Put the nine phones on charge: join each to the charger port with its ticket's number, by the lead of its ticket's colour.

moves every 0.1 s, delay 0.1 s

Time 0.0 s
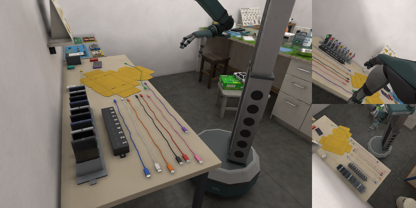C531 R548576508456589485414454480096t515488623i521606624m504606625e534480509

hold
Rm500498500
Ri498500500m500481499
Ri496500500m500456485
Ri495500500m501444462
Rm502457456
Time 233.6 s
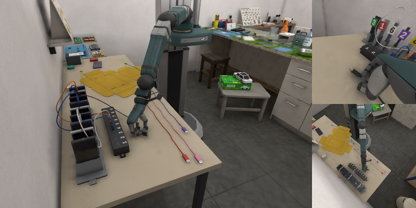C531 R483643413528593475425505434000t518535606i520549607m507544567e513541513

R497501499
hold
hold
hold
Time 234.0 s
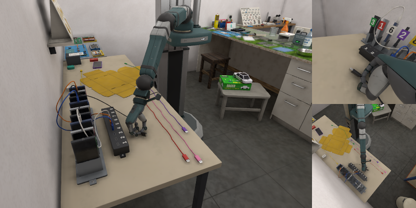C531 R483643412528593475425505434000t518535606i520549607m507544567e513541513

R499493513501500500500t501506498i501495497m500501499
R498487528502500501500m500501498
R494488543503499502500i501494497
R491495553504499503500t500507497m500501498
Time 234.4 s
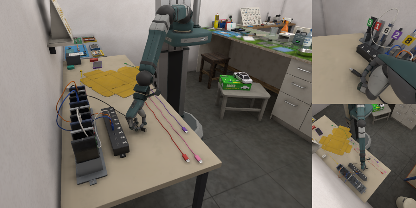C531 R482639420527593476425505434000t518536606i519549607m507545565e512532513

R489499557505499503500i501494496m500500498
R489499557506499503500
R490501551505500502500
R491503542504500502500
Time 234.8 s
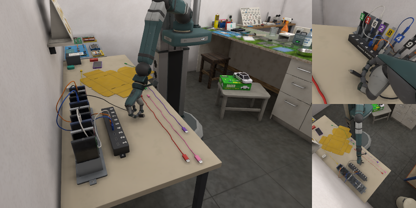C531 R476639447522596483425506434000t517536606i521549608m507545563e506514520

R492507529503500501500
R494508517
R497506508501500500500
hold
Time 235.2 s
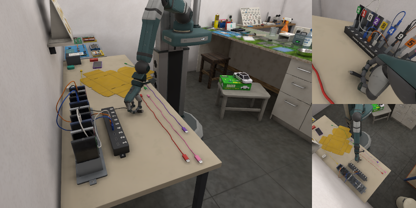C531 R474641455520597486425506435000t517536606i521549608m507545563e504513522

R500500501500500500500
hold
R499500500
R499500499t501504498i499497497m500500502
R499497499t501500499i498505499m500499507
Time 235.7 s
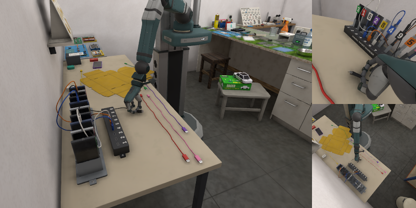C531 R474642455520597486425506435000t517536606i521549608m507545563e504513522

R499487501t501496500i497512500m500499508
R499478502i498513500
R498476503t500496501i498509501m499500506
R497481504500501500500
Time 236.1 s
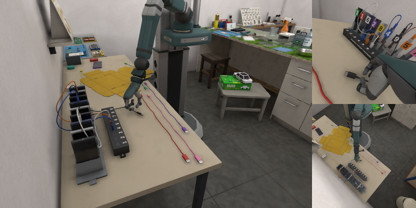C531 R473634456520597486424506435005t518532606i518562607m507543572e505507524

R498490503
R499497501500500500500
hold
hold
R502502500496498503500
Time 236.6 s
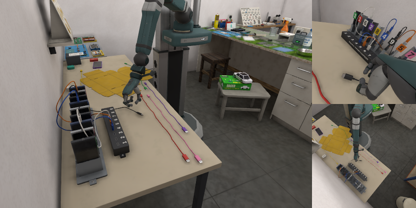C531 R472632457520597486424506435006t518532607i518563608m506543574e505504525

R503505499492497507500
R505508498489496510500i500499500
R506510498488495511500
R506512498489496511500
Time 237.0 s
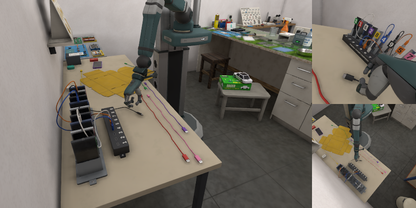C531 R473634456510596474428490432006t517532607i518563608m506543574e505508523

R505512497490497509500
R503512496494498505500
R501511496498499502500
R500509496
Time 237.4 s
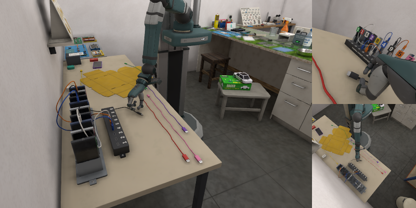C531 R475638454502593464432475431006t518532607i518562608m506543574e504514521

R500506498
R500503499
hold
hold
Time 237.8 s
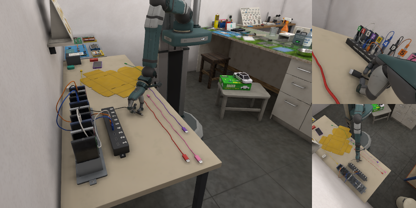C531 R475641453502593464433474431006t518532607i518562608m506543574e504517520

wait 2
R501500500t500505500i500495500
hold
Ri501495500
Ri501495500
Ri501495500
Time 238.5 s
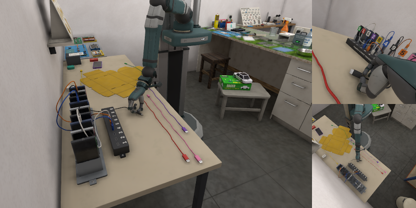C531 R475641453502593464433474431000t518536607i518558608m506543574e504517520

Rt500501500i500495500
Rt501502497i501495497m500500499
Rt502514490i503485489m500500497
Rt504523482i506478481
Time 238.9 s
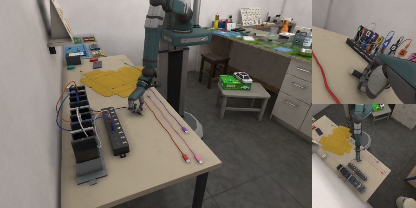C531 R475641453502593464433474431000t518537606i519553608m506543574e504517520

Rt504527479i506475478m501500497
Rm501500497
Rt504527479m500500497
R500499500t504528478i507475477m500500497
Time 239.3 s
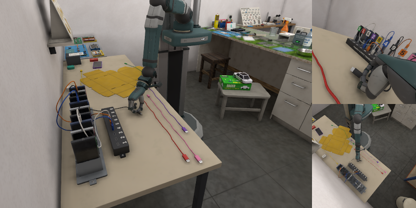C531 R475641453502593464433474431000t518538606i519552608m507543570e504517520

Ri507474476m500500497
hold
Rt504529476m500500497
hold
Ri507473475m500500497
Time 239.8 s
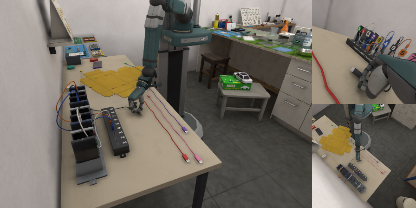C531 R475641453502593464433474431000t518539607i519552608m507544566e504517520

R500499500
R500498500
R500497500i507473474m500501499
R500495500
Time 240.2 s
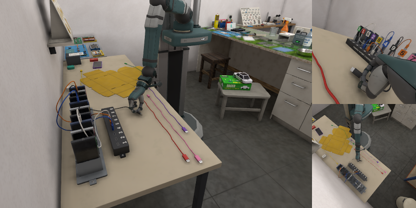C531 R475641453502593464433474431000t518539607i519553609m507544564e504517520

R500490500
R500485501500499501500
R498480503501496506500
R496476506503493512500
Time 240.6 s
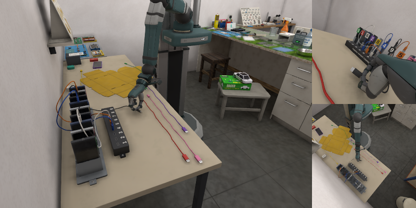C531 R475635454500593464434473430000t518539607i519553609m507544563e505511522

R493471509505490517500
R491468512506488520500
R489469514507488522500
R487473516508489523500
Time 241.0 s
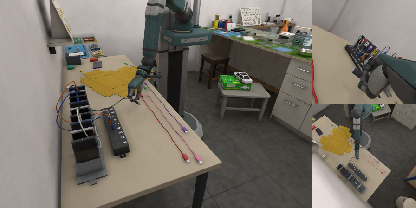C531 R471624457484593468451464420000t518539607i519553609m507544563e506503526

R485476518508490523500
R484479521508491523500
R482483523509492523500
R479487524510493524500
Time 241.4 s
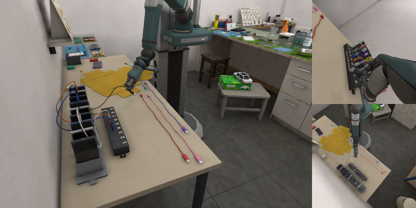C531 R464613465457586473478461411000t518539607i519553609m507544563e505495531

R477490526510494524500
R476492527510495524500
R476493528511496523500
R476494528512496523500
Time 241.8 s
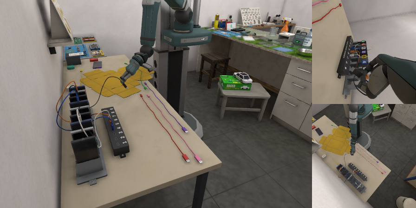C531 R454608476431570479499470405000t518539607i519553609m507544563e502492535

R475493528513497524500
R475494528513498523500
R476494527513499522500
R478495524512499520500
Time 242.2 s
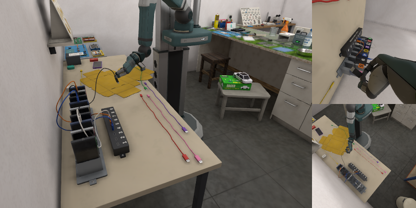C531 R443604488412545485511490401000t518539607i519553609m507544563e497493539

R482496520510500516500
R487497515507500511500
R493498508504500506500
R497500503
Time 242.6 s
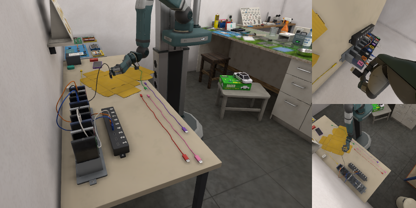C531 R435601496404525489513507401000t518539607i519553609m507544563e492495541

hold
hold
hold
hold
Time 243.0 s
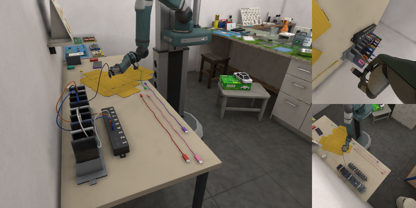C531 R434601497403523490512509401000t518539607i519553609m507544563e492496541

hold
B505500500
B514500500
B524500500
B534500500
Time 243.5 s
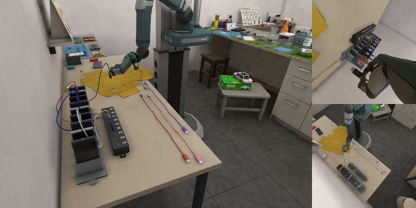C531 R436601492403523490513509401000t518539607i519553609m507544563e494496536

B542500500
B550500500
B556500501
B562500501
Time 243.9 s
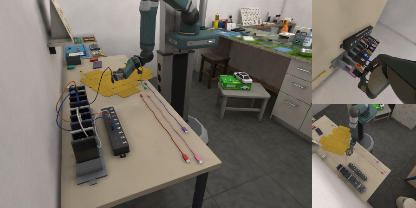C531 R443601476403523490513509401000t518539607i519553609m507544563e499496523

B565500501
B568500500
B569500500
B568500500
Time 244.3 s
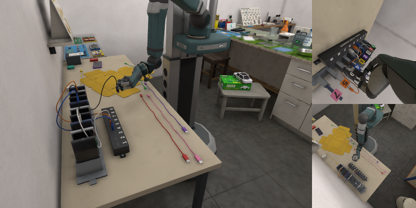C531 R455601446403523490513509401000t518539607i519553609m507544563e513496490

B566500501
B562500501
B558500500
B551500500
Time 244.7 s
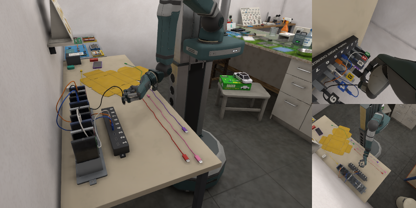C531 R466601420403523490513509401000t518539607i519553609m507544563e523496465

B544500500
B535500500
B526500500
B516500500
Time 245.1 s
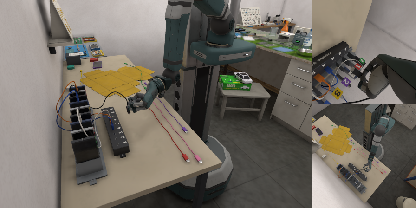C531 R472601406403523490513509401000t518539607i519553609m507544563e529496453

hold
hold
hold
hold
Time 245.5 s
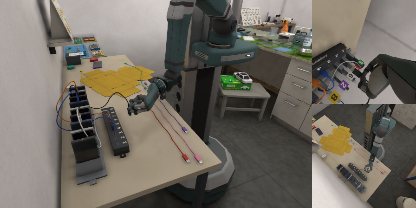C531 R473601404403523490513509401000t518539607i519553609m507544563e530496449

hold
R493498514500503500500
R485496529499506501500
R479494540499509501500
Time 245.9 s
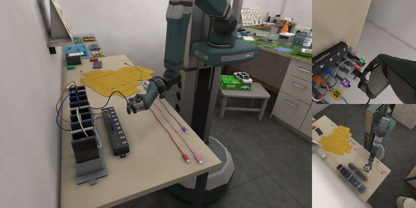C531 R470601410403522494508508401000t518539607i519553609m507544563e528495452

R476494546499510501500
R474493550500511501500
R473494552500512502500
R473494552499512502500
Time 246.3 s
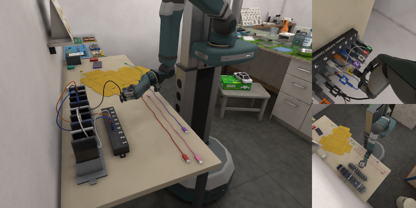C531 R460598428403521507495508400000t518539607i519553609m507544563e524493459

R473495551499512501500
R470501548500511501500
R468510540500510502500
R469526520499506501500
